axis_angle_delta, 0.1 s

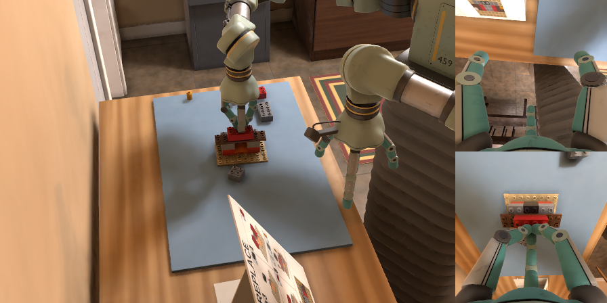R 413 -383 102, 1 -1 -100, -36 93 -1, 0, tips 0 -7 147, 7 4 147, -7 4 147. L 481 -1 245, 0 0 -100, 0 -100 0, 142, tips 0 82 147, 71 -41 147, -71 -41 147. Base. Camera 1209 458 1066, -49 -55 -67, -72 69 -4

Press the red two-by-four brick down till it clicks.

right position: -0.1 0.0 -2.0; rotation: 0.69 0.24 0.68 0.7; gripper: 1.8; thumb: 0.0 2.4 -1.6; index: -2.8 -1.6 -2.4; middle: 2.8 -1.7 -2.4
left position: 0.0 0.0 0.0; rotation: 0.52 0.85 -0.01 0.1
base: 0.0 0.0 0.0
